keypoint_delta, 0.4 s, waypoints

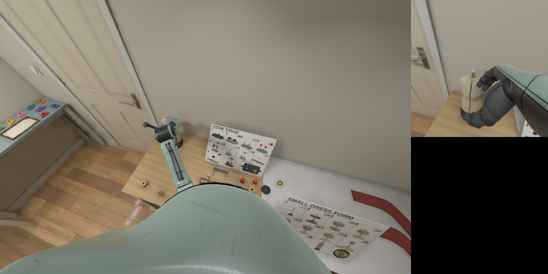R -239 680 543, -42 87 24, 42 -4 91, 75, tips 19 9 149, 31 102 150, 8 104 150, -13 48 80. Base. Head 12 54. Camera 983, 0 81 58, 100 0 0

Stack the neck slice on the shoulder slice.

R459570429507498487471502472t500508500i500493500m500491500r500500500 B500500500 E500500
